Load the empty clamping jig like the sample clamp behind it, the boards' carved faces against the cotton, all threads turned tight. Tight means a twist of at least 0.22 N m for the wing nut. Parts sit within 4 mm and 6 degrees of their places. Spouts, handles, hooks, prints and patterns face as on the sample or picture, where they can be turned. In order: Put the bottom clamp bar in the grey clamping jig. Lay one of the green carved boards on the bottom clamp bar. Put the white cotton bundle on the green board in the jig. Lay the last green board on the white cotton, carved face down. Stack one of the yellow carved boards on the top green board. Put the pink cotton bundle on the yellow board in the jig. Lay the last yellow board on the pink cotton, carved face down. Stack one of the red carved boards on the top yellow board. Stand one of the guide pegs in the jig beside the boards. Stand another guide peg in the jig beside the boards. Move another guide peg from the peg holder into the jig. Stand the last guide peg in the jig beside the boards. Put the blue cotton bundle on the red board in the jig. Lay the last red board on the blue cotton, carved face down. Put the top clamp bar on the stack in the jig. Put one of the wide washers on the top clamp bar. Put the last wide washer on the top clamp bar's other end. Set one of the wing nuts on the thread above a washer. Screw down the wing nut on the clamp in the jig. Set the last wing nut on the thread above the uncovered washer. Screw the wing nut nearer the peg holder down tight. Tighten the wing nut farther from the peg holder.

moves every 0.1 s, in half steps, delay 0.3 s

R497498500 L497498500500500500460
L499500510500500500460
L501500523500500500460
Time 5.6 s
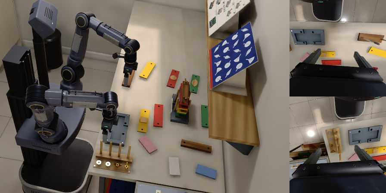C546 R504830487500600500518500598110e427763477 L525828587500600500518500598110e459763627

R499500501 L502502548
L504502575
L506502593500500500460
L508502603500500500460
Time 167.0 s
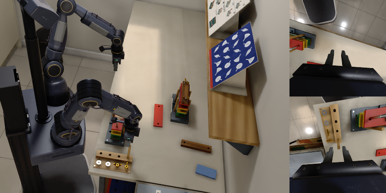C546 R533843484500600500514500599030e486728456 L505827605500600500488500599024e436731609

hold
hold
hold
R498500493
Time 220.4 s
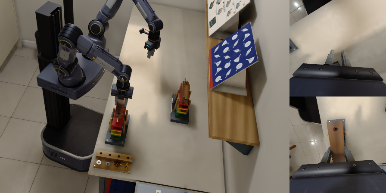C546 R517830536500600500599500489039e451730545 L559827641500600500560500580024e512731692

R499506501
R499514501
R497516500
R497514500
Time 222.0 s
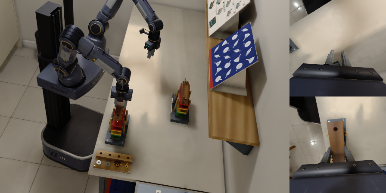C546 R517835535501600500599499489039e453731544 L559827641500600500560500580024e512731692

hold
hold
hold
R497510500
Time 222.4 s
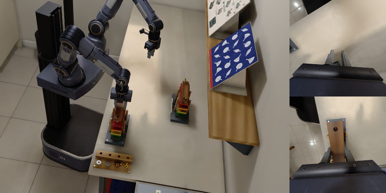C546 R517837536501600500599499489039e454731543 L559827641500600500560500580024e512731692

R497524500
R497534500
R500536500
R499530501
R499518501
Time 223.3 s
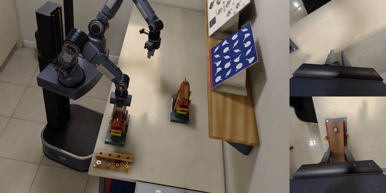C546 R517846536501600500599499489039e460734541 L559827641500600500560500580024e512731692

hold
hold
hold
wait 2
R497488500
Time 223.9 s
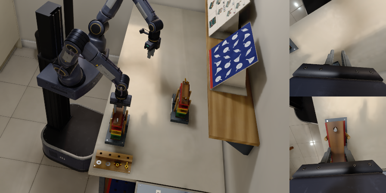C546 R517846536501600500599499489051e460734541 L559827641500600500560500580024e512731692

R497472500
R495456493
R491446481
R483446454500502500489
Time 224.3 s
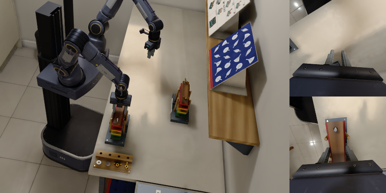C546 R517844535501600500599499489051e458733542 L559827641500600500560500580024e512731692

R472454425
R465464408
R462474405
R467498415
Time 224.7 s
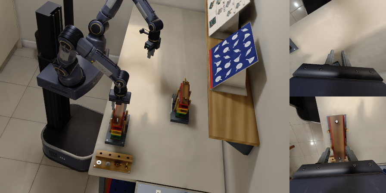C546 R514834527501600500599499488051e451731543 L559827641500600500560500580024e512731692

R470532423
R472562427
R470576426
R470580423499500501500
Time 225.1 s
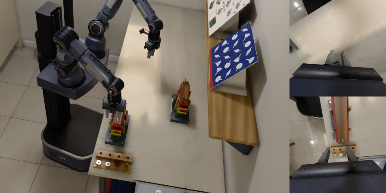C546 R508833508501600500599499488046e449732540 L559827641500600500560500580024e512731692

R470580423
R472580425e519554441
R470580423
R472578427
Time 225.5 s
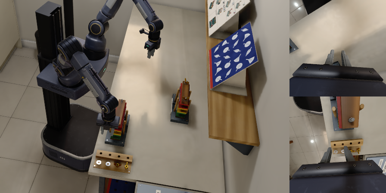C546 R502850493500600500599500488040e455740530 L559827641500600500560500580024e512731692

R475580436
R481574453
R489558474
R495532493
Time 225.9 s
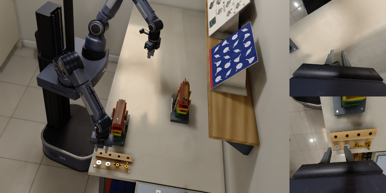C546 R496867477500600500599500488040e458753518 L559827641500600500560500580024e512731692

R497514500
R499500501500500500500
hold
hold
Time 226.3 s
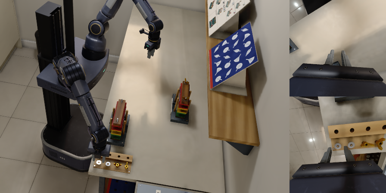C546 R495876474500600500599500488040e460759514 L559827641500600500560500580024e512731692

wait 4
R500510503
R499522504
R499528504
R500524503
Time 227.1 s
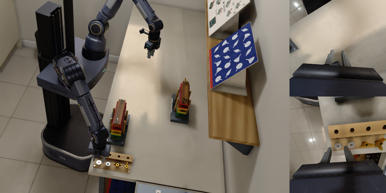C546 R495876474500600500599500488040e460760514 L559827641500600500560500580024e512731692

R499514501
R499504501
hold
R500498503500500500474
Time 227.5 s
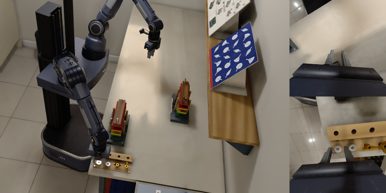C546 R495881474500600500599500488040e461763512 L559827641500600500560500580024e512731692

hold
R499498501
hold
hold
hold
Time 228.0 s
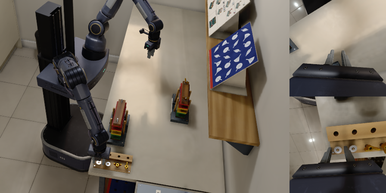C546 R495882474500600500599500488035e461763512 L559827641500600500560500580024e512731692

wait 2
R502482504
R502464510499498499500
R507442531499492499500
R512424552500484500500
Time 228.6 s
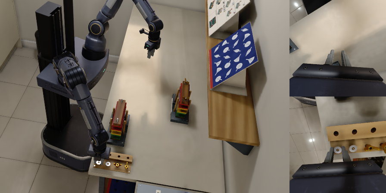C546 R495881474500600500599500488025e461762512 L559827641500600500560500580024e512731692

R519414564501482501500
R520412567501482501500
R520410570500480500500
R518412569500480500500
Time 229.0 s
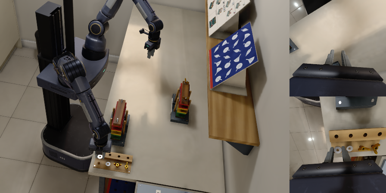C546 R497869481500600499600500495025e459751520 L559827641500600500560500580024e512731692

R518414569500480500500
R520414567501480501500
R521414571501480501500
R523418576501480501500
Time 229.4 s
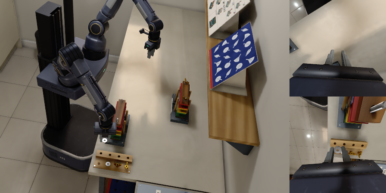C546 R501851495500600499600500509025e453738531 L559827641500600500560500580024e512731692

R524436585500476500500
R526454595500472500500
R531468605500470500500
R531474605500470500500
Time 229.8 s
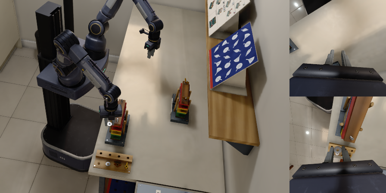C546 R506834510500600499597500524025e447731540 L559827641500600500560500580024e512731692

R531476605503470500500e503496508
R529474604503470500500
R528478597500472500500
R524482585500476500500
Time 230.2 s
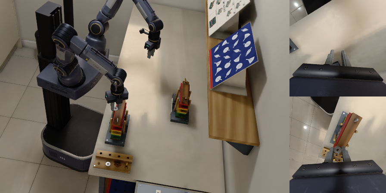C546 R513827531500600499590501544025e446729544 L559827641500600500560500580024e512732692

R516498559500484500500
R508512532501490499500
R500520511
R499516504
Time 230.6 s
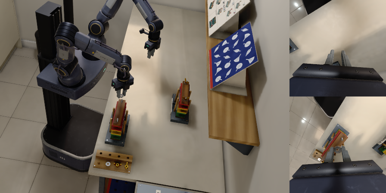C546 R518823550500600499580501560025e449729546 L559827641500600500560500580024e512731692

R497510500
hold
hold
hold
